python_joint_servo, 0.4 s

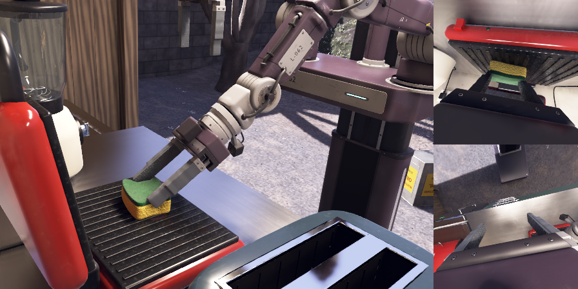R joints -1 19 91 0 70 1, 433 -183 286, 0 0 -100, 0 100 0, 110. L joints -12 66 77 1 -15 -1, 707 46 89, 78 -16 -61, 21 98 0, 69. Torso joints 785. Camera 1029 579 428, -61 -69 -38, -76 64 7
right.servo_j([-0.018, 0.329, 1.586, 0.000, 1.228, 0.017])
right.gripper.move(0.110)
left.servo_j([-0.214, 1.149, 1.339, 0.011, -0.264, -0.011])
left.gripper.move(0.069)
torso.move(0.785)

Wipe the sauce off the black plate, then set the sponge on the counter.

right.servo_j([-0.016, 0.335, 1.579, 0.001, 1.229, 0.014])
left.servo_j([-0.160, 1.196, 1.236, -0.016, -0.196, 0.019])
left.gripper.move(0.067)
